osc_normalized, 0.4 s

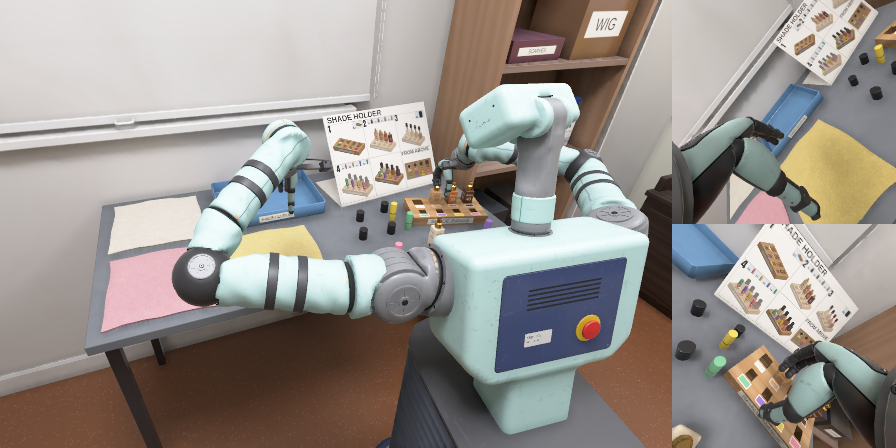R 561 -103 150, 0 0 -100, 100 -2 0, 48, tips 12 9 105, 18 70 106, 3 70 106. L 451 364 231, 0 0 -100, -100 0 0, 81, tips 13 10 103, 18 -89 104, 3 -89 105. Base. Camera -341 476 707, 79 -23 -56, -25 -97 4

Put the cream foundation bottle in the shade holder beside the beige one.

[-0.394, 0.185, -0.094, 0.005, -0.007, 0.147, -0.20, 0.000, 0.000, 0.000, 0.000, 0.000, 0.000, 0.000, 0.000, 0.000, 0.000, 0.000, 0.000, 0.000, 0.000, 0.000, -1.00, 0.000, 0.000, 0.000, 0.000, 0.000, 0.000, 0.000, 0.000, 0.000, 0.000, 0.000, 0.000]
